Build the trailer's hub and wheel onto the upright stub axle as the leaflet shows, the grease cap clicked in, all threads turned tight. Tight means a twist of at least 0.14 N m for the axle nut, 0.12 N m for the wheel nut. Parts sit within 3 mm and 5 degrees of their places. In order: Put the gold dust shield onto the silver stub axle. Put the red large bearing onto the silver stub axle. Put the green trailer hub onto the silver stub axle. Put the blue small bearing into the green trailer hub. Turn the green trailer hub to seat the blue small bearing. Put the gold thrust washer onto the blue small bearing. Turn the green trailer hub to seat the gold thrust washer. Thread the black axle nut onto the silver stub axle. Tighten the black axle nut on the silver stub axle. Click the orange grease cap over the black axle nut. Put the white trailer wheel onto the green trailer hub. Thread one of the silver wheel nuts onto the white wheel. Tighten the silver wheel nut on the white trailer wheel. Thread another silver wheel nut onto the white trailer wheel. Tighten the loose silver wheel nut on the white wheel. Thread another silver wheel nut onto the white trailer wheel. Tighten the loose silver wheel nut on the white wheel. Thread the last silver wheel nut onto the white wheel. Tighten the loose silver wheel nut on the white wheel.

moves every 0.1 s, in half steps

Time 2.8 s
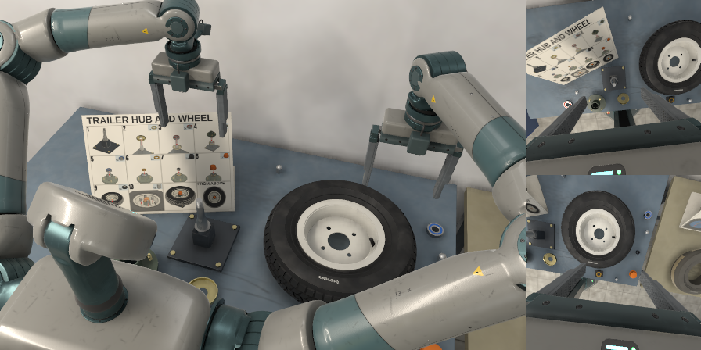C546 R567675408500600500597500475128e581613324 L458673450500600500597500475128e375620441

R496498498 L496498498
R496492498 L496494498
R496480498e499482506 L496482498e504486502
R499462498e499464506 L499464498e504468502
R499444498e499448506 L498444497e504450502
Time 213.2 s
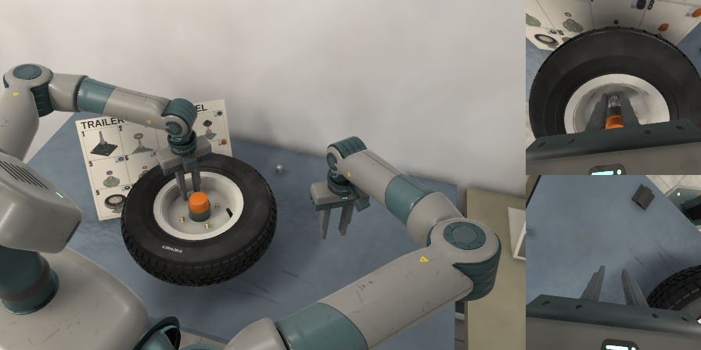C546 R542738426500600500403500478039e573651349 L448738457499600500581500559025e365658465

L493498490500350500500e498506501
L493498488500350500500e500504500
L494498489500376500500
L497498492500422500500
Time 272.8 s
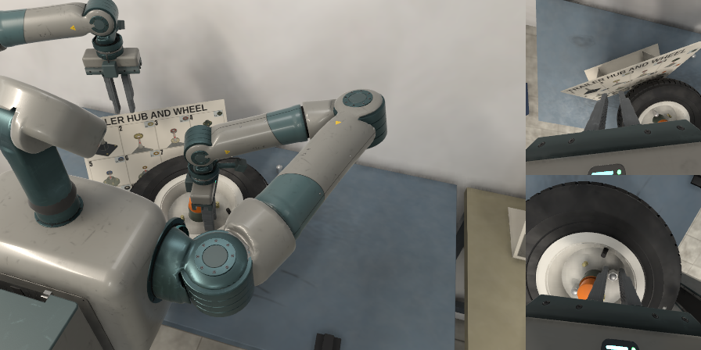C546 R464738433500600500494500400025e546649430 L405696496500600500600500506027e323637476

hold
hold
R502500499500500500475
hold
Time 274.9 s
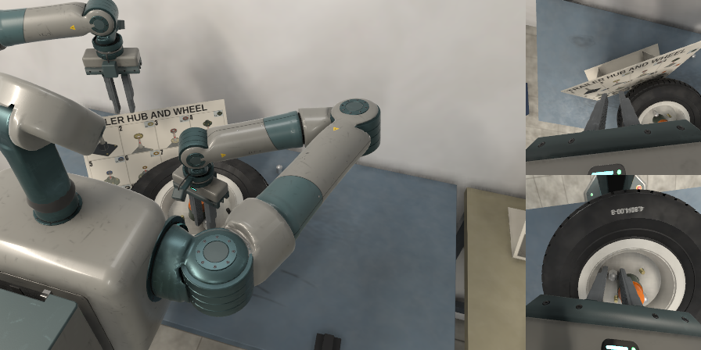C546 R461738431500600500415500552027e544656432 L405696496500600500600500506027e323636476

R503498498500454500500
R506498495500408500500
R509498496500374500500e508486494
R512498496500358500500e505482494
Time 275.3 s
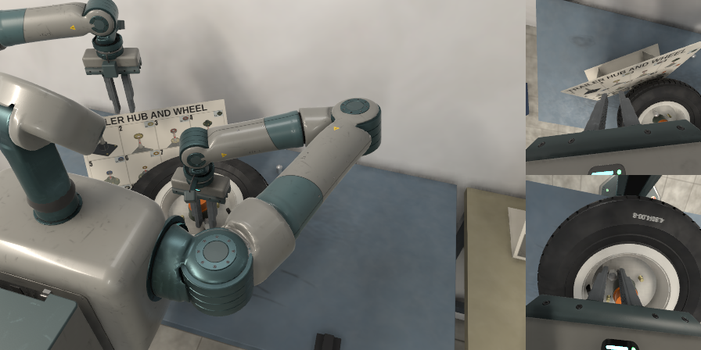C546 R462738431500600500401500517025e545655432 L405696496500600500600500506027e323637476

R512498499500354500500e510480493
R511498502500352500500e510482493
R510500503500352500500e508484494
R506498505500350500500e505484496
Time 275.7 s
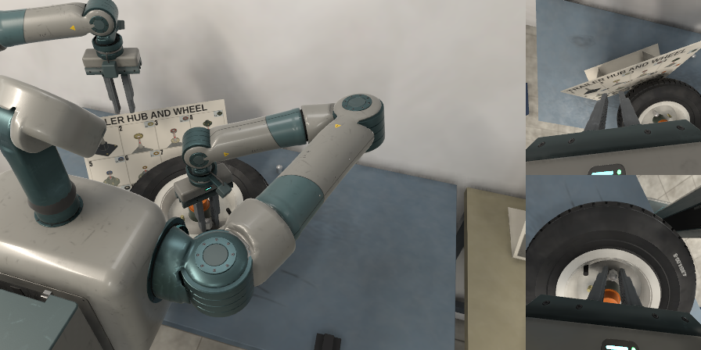C546 R464738431500600500421500439025e546652431 L405696496500600500600500506027e323637476

R505498506500350500500e503484498
R505498506500358500500e505486496
R504498505500398500500e503490498
R501498502500444500475
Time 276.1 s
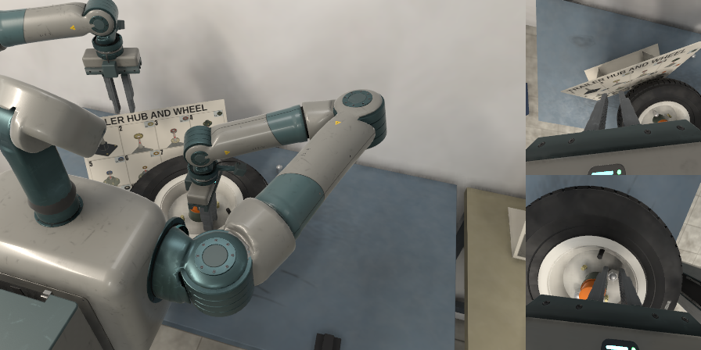C546 R464738433501600500487500401025e546649430 L405696496500600500600500506027e323637476

hold
R500500497500494500500
hold
R500500497500508500500
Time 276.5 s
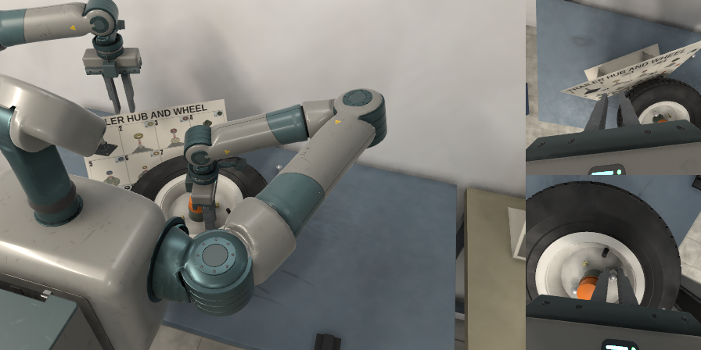C546 R464738433501600500496500400018e546649431 L405696496500600500600500506027e323637476

R498500494500546500500
R498500491500592500500e506512498
R497500490500626500500e506516498
R494500489500642500500e503516500
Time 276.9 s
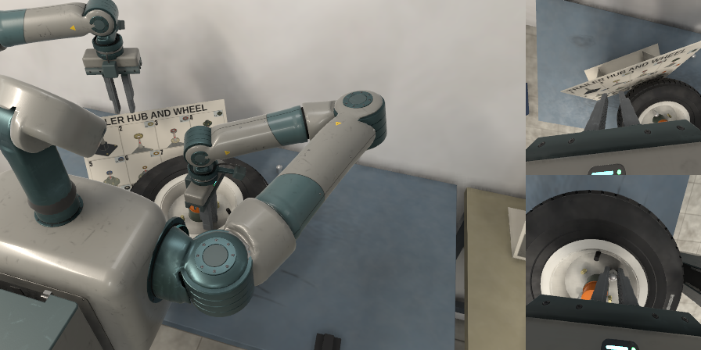C546 R464738432500600500459500409018e546650430 L405697496500600500600500506027e323637476

R493500490500648500500e501516502
R491500492500650500500
R491500494500650500500
R489500496500648500500e494522505
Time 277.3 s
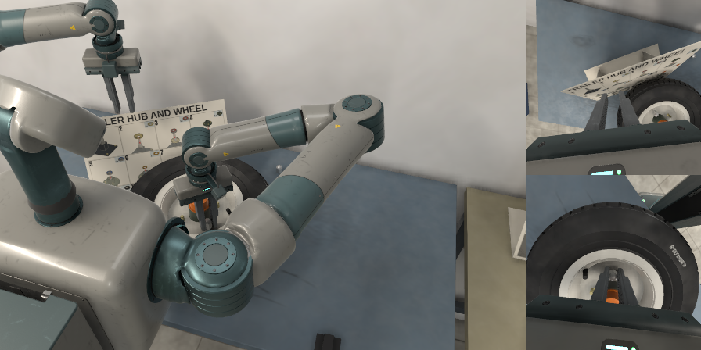C546 R463738431500600499405500470018e545653431 L405696496500600500600500506027e323637476

R489500498500648500500e494518505
R490500500500640500500e495518504
R493500500500602500500e497512502
R497500500500558500500
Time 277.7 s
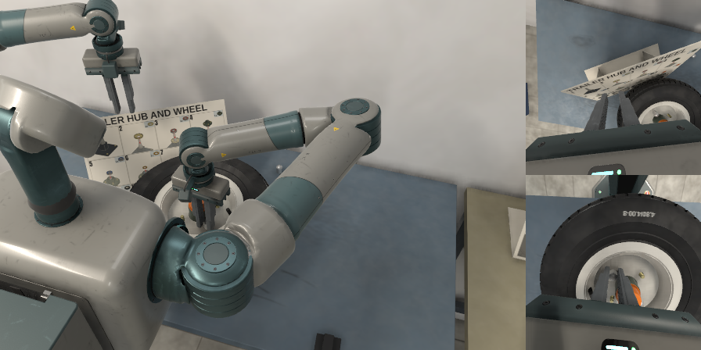C546 R461738431500600499411500545018e545656432 L405697496500600500600500506027e323637476

R499500498
hold
hold
hold
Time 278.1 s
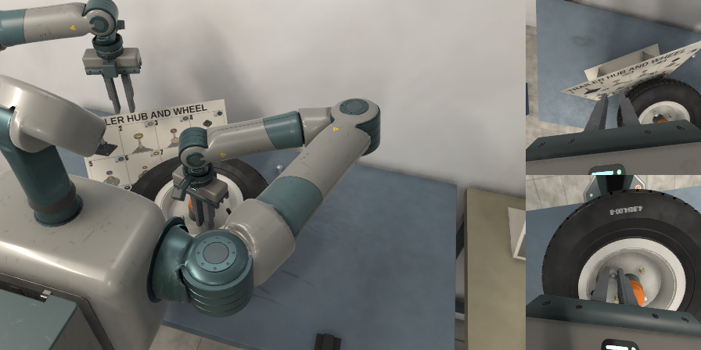C546 R461738431500600500415500553018e544656432 L405696496500600500600500506027e323637476

R500500497500500500510
R500500497500500500507
hold
hold
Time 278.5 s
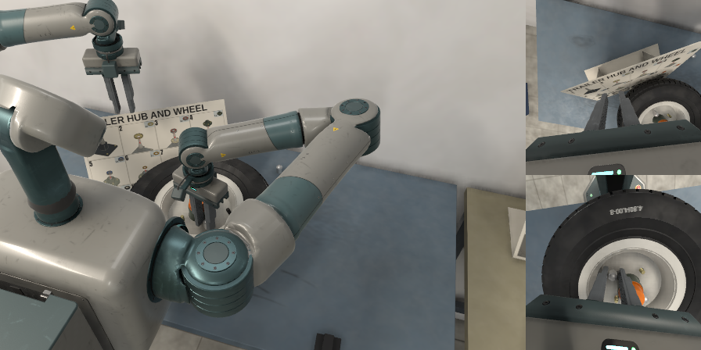C546 R461738431500600499415500553025e544656432 L405696496500600500600500506027e323637476

R502498499500474500500
R505498496500430500500
R509498496500388500500
R511498494500364500500e508484494
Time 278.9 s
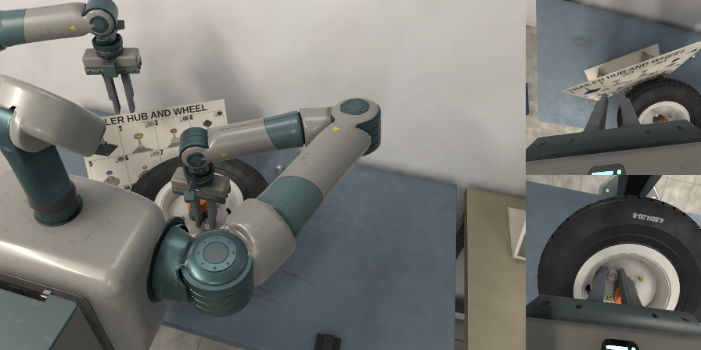C546 R462738431500600499401500517025e545656432 L405696496500600500600500506027e323637476

R510498497501354502500e507482492
R510498500501352502500e507482492
R510498503500352500500e508484494
R509498506500352500500e508484494
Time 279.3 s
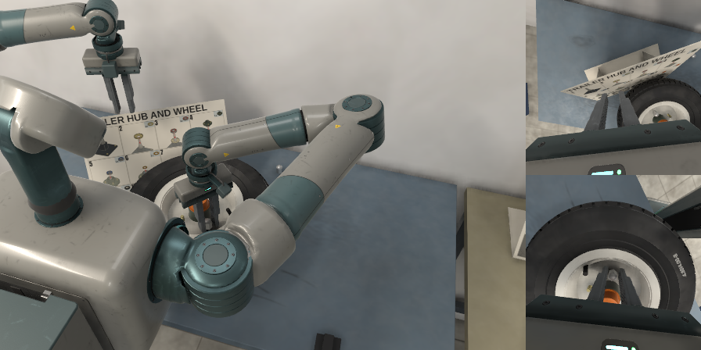C546 R463738431500600500421500439025e546653431 L405696496500600500600500506027e323637476

R508498507500352500500e505480496
R505500506500352500500e503486498
R504500505500376500500e502486499
R502500503500420500500
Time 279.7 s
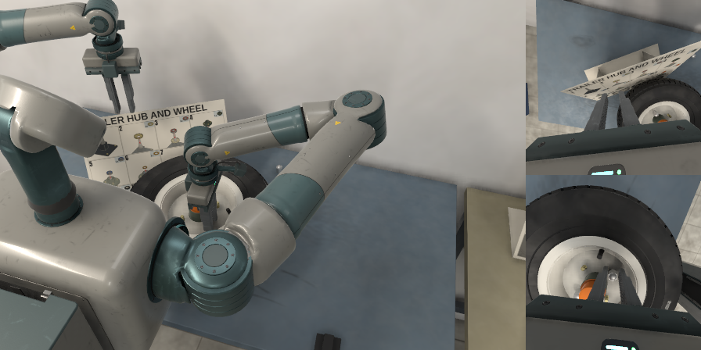C546 R464738433501600500487500401025e546650431 L405696496500600500600500506027e323637476

R501498502500462500475
hold
R500498497
hold
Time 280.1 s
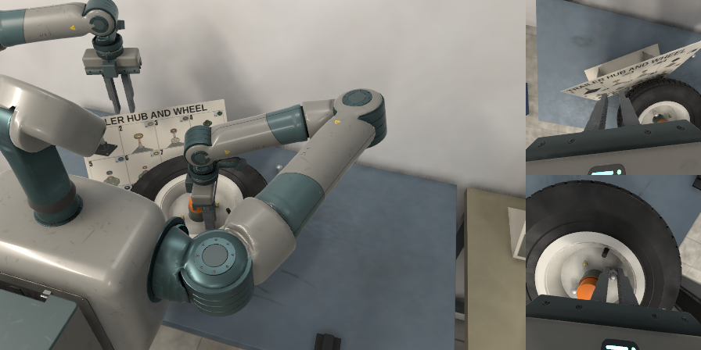C546 R464738433501600500497500400018e546649431 L405696496500600500600500506027e323637476

R499498496500526500500
R500498493500570500500
R497498490500612500500e506514498
R496498488500636500500e500514500
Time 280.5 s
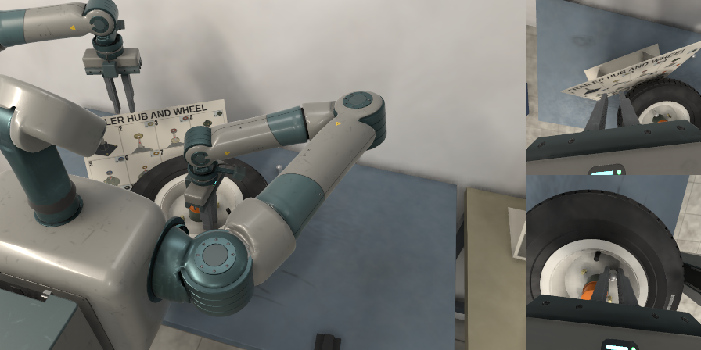C546 R464738432501600500467500405018e546651430 L405696496500600500600500506027e323637476

R494498489500646500500e500518500
R493498490500648500500e498520501
R490498493500648500500e500520503
R489498496500648500500e494518505
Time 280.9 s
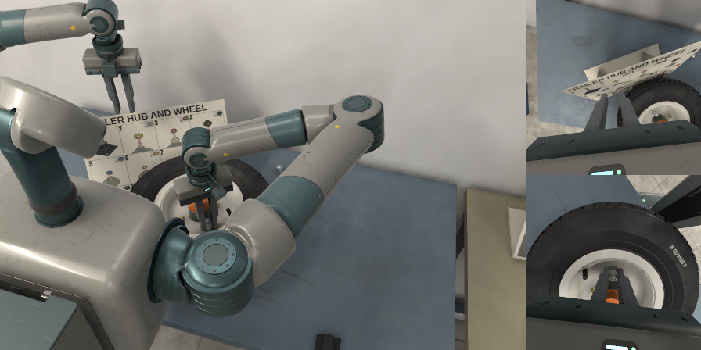C546 R463738431500600499405500469018e546653431 L405696496500600500600500506027e323637476

R490498497500648500500e495516504
R489498498500650500500e495520504
R490498500500624500500e495514504
R494498499500580500500e498512501
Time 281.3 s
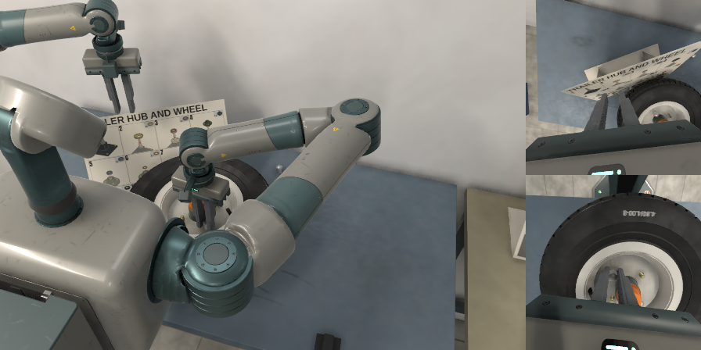C546 R461738431500600499411500545018e545656432 L405696496500600500600500506027e323637476

R497498500500536500510
R499498498500512500507
hold
hold
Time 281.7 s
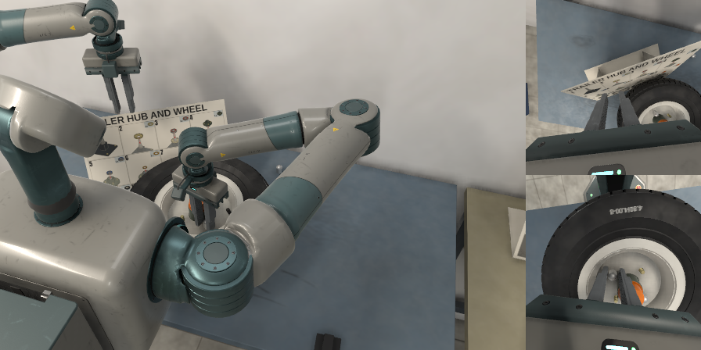C546 R461738431500600499415500553025e544656432 L405696496500600500600500506027e323637476

R503500498500480500500
R506500498500442500500
R509500498500408500500e506488495
R508498501500386500500
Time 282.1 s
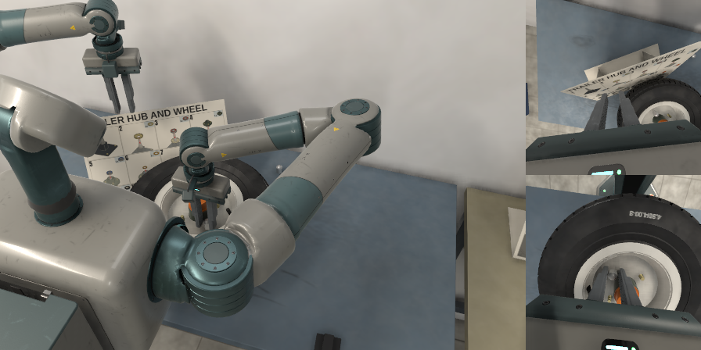C546 R462738431500600499405500531025e545656432 L405696496500600500600500506027e323637476

R507498502501378502500
R505498504501376502500
R504498502500398500500e502486499
R503498500500434500500
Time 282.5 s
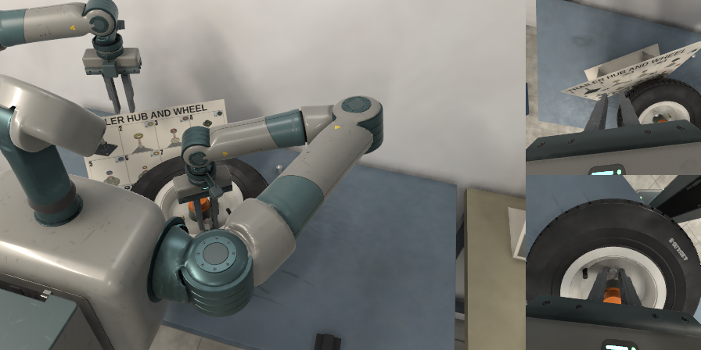C546 R463738432500600499406500465025e545654431 L405696496500600500600500506027e323637476

R500498500500470500475
hold
hold
hold
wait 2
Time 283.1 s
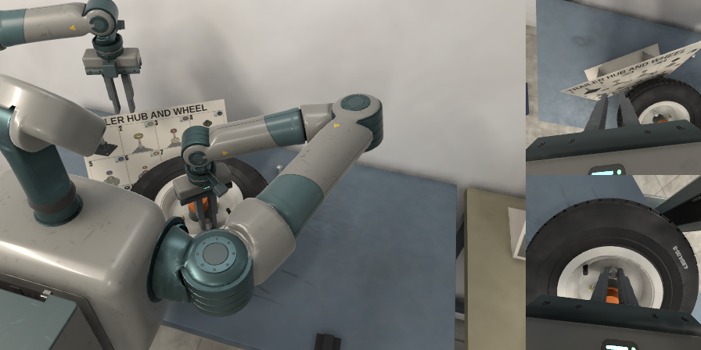C546 R463738432500600499411500453018e545653431 L405696496500600500600500506027e323637476

R500498497500534500500
R498498497500568500500
R498498497500596500500
R498498497502600499500e503508500
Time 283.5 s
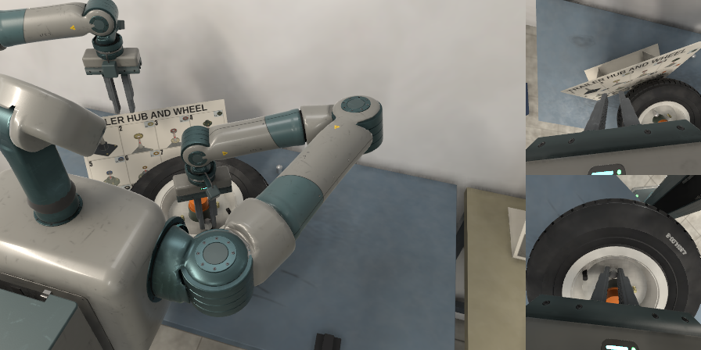C546 R462738432500600499404500473018e545654431 L405696496500600500600500506027e323637476

R499498498502574499500
hold
R500498497500518500500
hold
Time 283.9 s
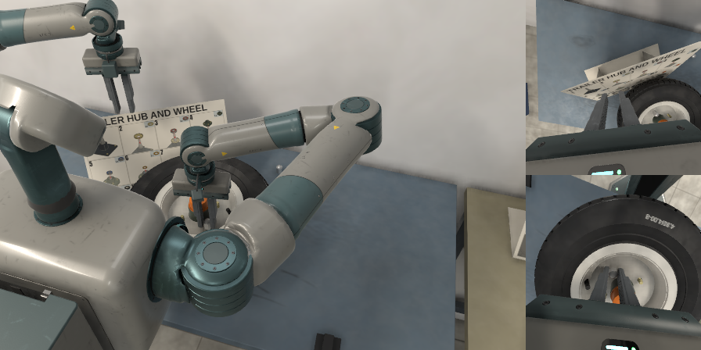C546 R462738432500600500401500511021e545655432 L405696496500600500600500506027e323637476

hold
hold
R500498497500502500510
R500498497500500500506
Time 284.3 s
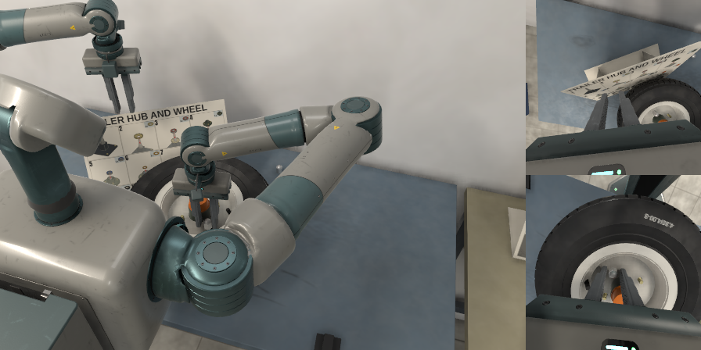C546 R462738432500600499401500512031e545655431 L405696496500600500600500506027e323637476

hold
hold
R500488497
R500468497
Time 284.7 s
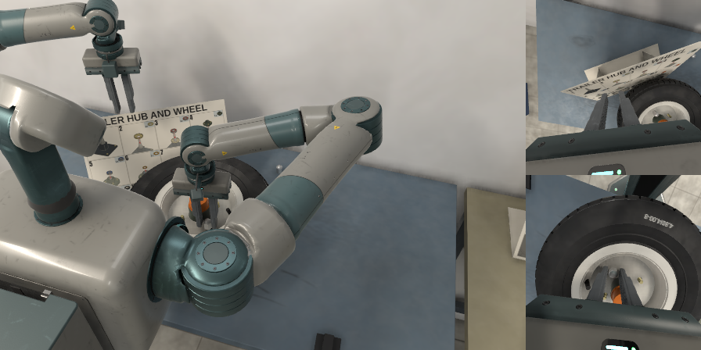C546 R462738432500600499401500512027e545654431 L405696496500600500600500506027e323637476

R500440497
R502416499
R513406498500494500500
R535408496500486500500
